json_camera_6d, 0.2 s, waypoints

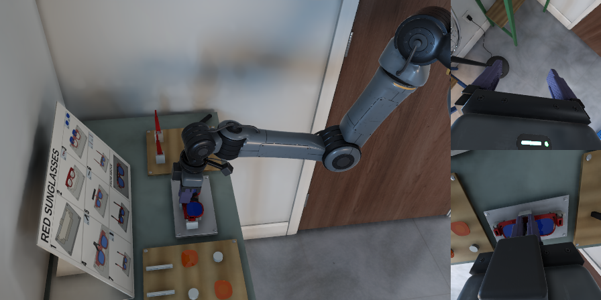R -109 122 1193, -22 69 69, -14 -72 68, 11. L 373 411 831, -38 31 87, 78 -40 49, 94. Base. Camera 1811, 4 -70 -71
{"right": {"position": [-0.109, 0.122, 1.193], "rotation": [-0.965, -0.056, -0.255, -0.138, -0.718, 0.682], "gripper": 0.011}, "left": {"position": [0.373, 0.411, 0.831], "rotation": [-0.501, -0.861, 0.086, 0.776, -0.403, 0.485], "gripper": 0.094}, "base": [0.000, 0.000, 0.000]}

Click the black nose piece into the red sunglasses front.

{"right": {"position": [-0.109, 0.123, 1.193], "rotation": [-0.966, -0.051, -0.254, -0.141, -0.717, 0.682], "gripper": 0.018}, "left": {"position": [0.374, 0.411, 0.830], "rotation": [-0.501, -0.861, 0.086, 0.776, -0.403, 0.485], "gripper": 0.094}, "base": [0.000, 0.000, 0.000]}
